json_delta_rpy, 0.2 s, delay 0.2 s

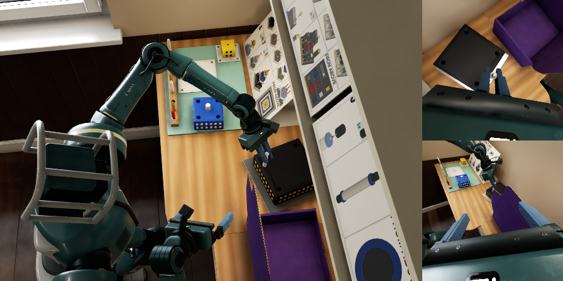R 364 -61 426, 46 69 -56, 89 -32 33, 110. L 570 220 187, 36 -41 -84, -76 -66 0, 12. Base. Camera 357 -547 1623, 2 51 -86, 100 -7 -1

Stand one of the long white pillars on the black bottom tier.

{"left": {"position": {"x": 4.8, "y": -6.3, "z": -0.7}, "rotation": {"roll": -0.1, "pitch": 0.0, "yaw": -1.6}, "grip": 0.07}}
